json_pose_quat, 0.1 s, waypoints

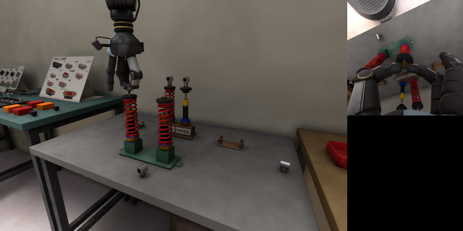R 656 128 249, 0 0 -100, 50 87 0, 9, tips 0 -19 159, 30 95 176, 0 14 161, -30 95 176. Camera 141 -244 343, 89 35 -30, 37 -93 0
{"arm": {"position": [0.656, 0.128, 0.249], "rotation": [0.001, 0.256, 0.967, -0.001], "gripper": 0.009, "thumb": [0.000, -0.019, 0.159], "index": [0.030, 0.095, 0.176], "middle": [0.000, 0.014, 0.161], "ring": [-0.030, 0.095, 0.176]}}

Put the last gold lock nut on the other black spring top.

{"arm": {"position": [0.656, 0.128, 0.243], "rotation": [0.001, 0.256, 0.967, -0.005], "gripper": 0.000, "thumb": [0.000, -0.007, 0.152], "middle": [0.000, -0.004, 0.150], "ring": [-0.030, 0.096, 0.176]}}
